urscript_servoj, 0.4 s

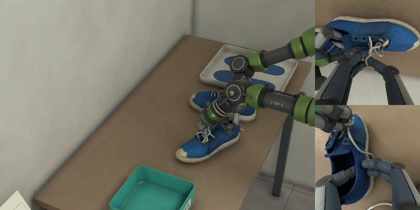R joints -13 14 47 58 -78 12, 497 38 44, 35 55 -76, 82 -58 -4, 1, tips 0 -17 128, 12 -2 125, -12 5 128. L joints -11 -8 90 -23 -49 -86, 510 115 106, 35 -45 -82, 53 82 -22, 0, tips 0 2 143, 12 -3 147, -12 1 145. Torso joints 822. Base. Camera 23 1438 1213, 37 -72 -59, -89 -45 -1
servoj([-0.2352, 0.2420, 0.8216, 1.0132, -1.3558, 0.2014]) # right
rq_move(252) # right
set_thumb([0.000, -0.017, 0.128]) # right
set_index([0.012, -0.002, 0.125]) # right
set_middle([-0.012, 0.005, 0.128]) # right
servoj([-0.2000, -0.1350, 1.5732, -0.4081, -0.8542, -1.5007]) # left
rq_move(255) # left
set_thumb([0.000, 0.002, 0.143]) # left
set_index([0.012, -0.003, 0.147]) # left
set_middle([-0.012, 0.001, 0.145]) # left
set_torso([0.822])
set_base([0.000, 0.000, 0.0000])

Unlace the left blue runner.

servoj([-0.2387, 0.2338, 0.8008, 1.0122, -1.3097, 0.1329]) # right
rq_move(255) # right
set_thumb([0.000, 0.000, 0.117]) # right
set_index([0.012, -0.005, 0.124]) # right
set_middle([-0.012, -0.004, 0.123]) # right
servoj([-0.2176, -0.0832, 1.5468, -0.4008, -0.9437, -1.5589]) # left
set_thumb([0.000, -0.021, 0.129]) # left
set_index([0.012, 0.019, 0.134]) # left
set_middle([-0.012, 0.018, 0.135]) # left
set_base([0.000, 0.000, 0.0004])
